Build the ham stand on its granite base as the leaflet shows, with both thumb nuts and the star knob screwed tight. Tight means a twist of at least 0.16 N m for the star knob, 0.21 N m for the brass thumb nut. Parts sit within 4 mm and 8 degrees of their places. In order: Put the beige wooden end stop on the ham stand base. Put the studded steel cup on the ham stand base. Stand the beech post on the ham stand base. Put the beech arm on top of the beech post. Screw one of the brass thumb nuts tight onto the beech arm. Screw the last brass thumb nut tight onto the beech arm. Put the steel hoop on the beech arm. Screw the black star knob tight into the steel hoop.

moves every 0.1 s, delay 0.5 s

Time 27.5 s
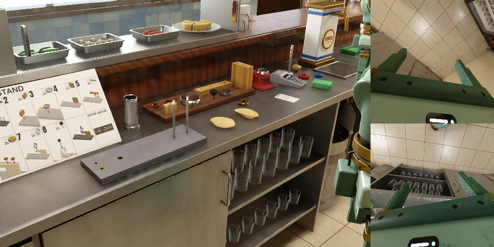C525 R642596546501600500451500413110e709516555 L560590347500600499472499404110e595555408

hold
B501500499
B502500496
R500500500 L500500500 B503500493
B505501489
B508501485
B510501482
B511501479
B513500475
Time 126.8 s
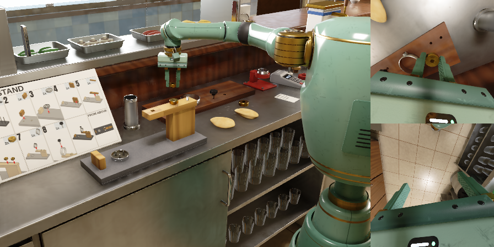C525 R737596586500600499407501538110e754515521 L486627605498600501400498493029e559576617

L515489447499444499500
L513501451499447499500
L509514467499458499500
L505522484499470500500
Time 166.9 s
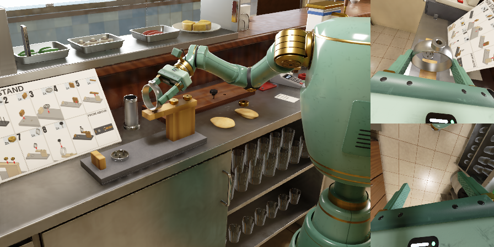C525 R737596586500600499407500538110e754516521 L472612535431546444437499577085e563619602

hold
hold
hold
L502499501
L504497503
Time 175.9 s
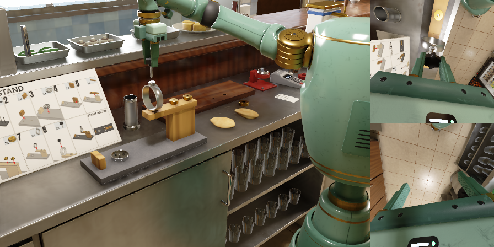C525 R737596586500600499407500538110e754516521 L473585535500600500564500423031e519555585

L500507500
L501508500
L501505500
hold
hold
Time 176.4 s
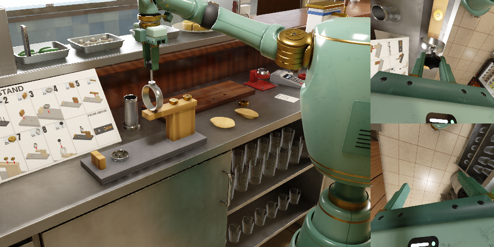C525 R737596586500600499407500538110e754516521 L473588534500600500565500424031e519556586

L500502500
L500505500
L500507499
L500508499
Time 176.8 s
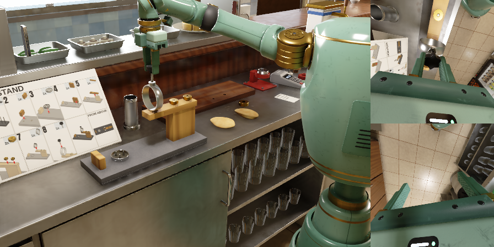C525 R737596586500600499407500538110e754516521 L473591535500600500565500424031e519558586

L500507500
L500506500500504500500
L500503500500523500500
L500502500500544500500
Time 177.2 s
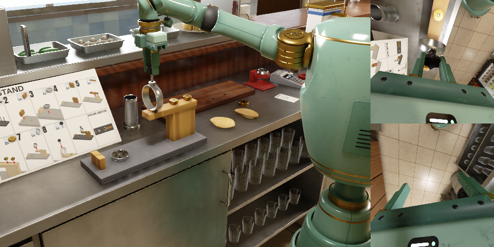C525 R737596586500600499407500538110e754516521 L473592535500600500565500424031e519559587

L500502500500554500500e507476501
L500502500500556500500
L500502500500555500500
L500502500500555499500
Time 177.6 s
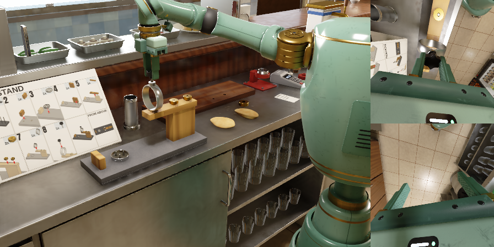C525 R737596586500600499407500538110e754516521 L473595534500600500563500422031e519561587

L500502500500555499500
L500502500500556500500
L500502500500556500500e509471491
L500502500500555500500
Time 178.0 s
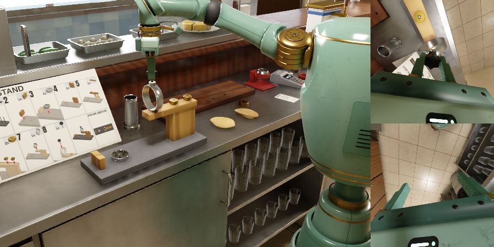C525 R737596586500600499407500538110e754516521 L473595534500600499495499400031e522552588

L500502499500555500500
L500502499500555500500
L500502500500556500500
L500502500500556500500e507479484
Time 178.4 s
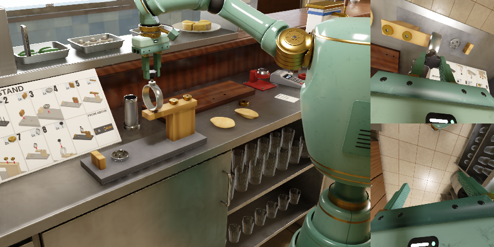C525 R737596586500600499407500538110e754516521 L473595535500600499422499437031e525542586

L500502499500556500500e503490492
L500503499500555500500e501498498
L500503500500555500500e500499498
L500503499500556500500e500501500
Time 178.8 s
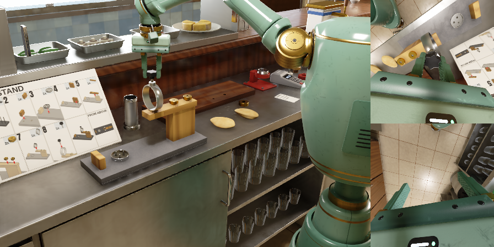C525 R737596586500600499407500538110e754515521 L473595534499600499401499515031e529530581

L500503499500555500500e499501501
L500503499500555500500e499500499
L500503499500555500500e498502501
L500503499500555500500e498503501
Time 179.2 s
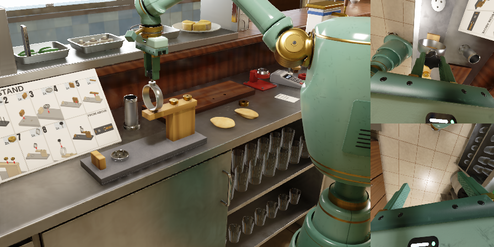C525 R737596586500600499407500538110e754515521 L473596534499600500445500584031e531524577

L500503500500556500500e499501499
L500503500500556500500e499501499
L499503500500556500500e501494493
L499503500500554500500
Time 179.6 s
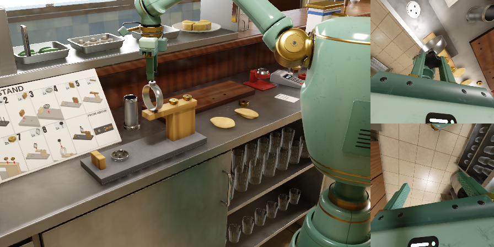C525 R737596586500600499407500538110e754515521 L474596534499600500525500597031e531524576

L500503499500547500500
L500503499501536500500
L499503500500520500500
L499503500500507500500
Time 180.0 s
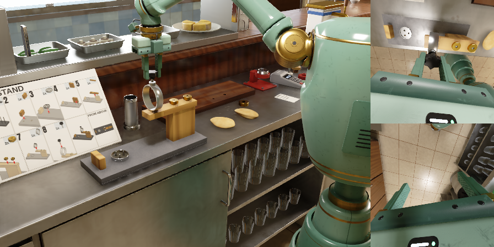C525 R737596586500600499407500538110e754516521 L474596534499600500589501546031e531525576

hold
hold
L500503500500500500531
hold
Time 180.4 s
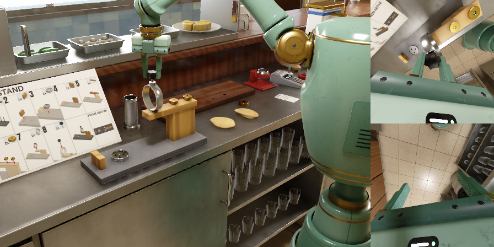C525 R737596586500600499407500538110e754516521 L474596534500600500598500479031e533518569

hold
hold
L500499499500496500500
L500499499500477500500
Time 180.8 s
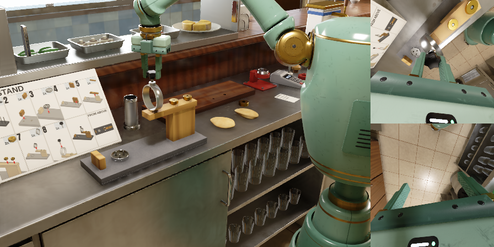C525 R737596586500600499407500538110e754516521 L474596534500600500596500473031e533517568

L500499500500457500500
L500499501500448500500
L500499500500446500500
L500500499501446500500e491527521
